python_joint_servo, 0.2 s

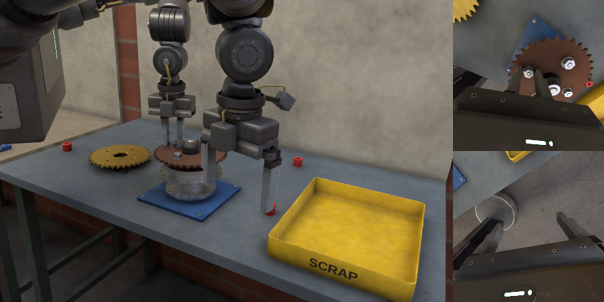R joints 114 48 -114 130 -76 9 140, 417 -309 207, 0 0 -100, 50 -87 0, 110. L joints 107 11 -116 128 -62 -1 -95, 383 107 142, 0 0 -100, 88 -47 0, 26. Torso joints 755. Base. Camera 246 -795 471, 28 89 -36, 96 -29 3
right.servo_j([1.996, 0.835, -1.983, 2.266, -1.322, 0.161, 2.440])
right.gripper.move(0.110)
left.servo_j([1.865, 0.197, -2.028, 2.237, -1.088, -0.009, -1.662])
left.gripper.move(0.026)
torso.move(0.755)
base.move(0.000, 0.000, 0.000)

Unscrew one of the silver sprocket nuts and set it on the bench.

right.servo_j([1.998, 0.835, -1.982, 2.267, -1.323, 0.163, 2.441])
left.servo_j([1.878, 0.195, -2.041, 2.235, -1.068, 0.000, -2.180])
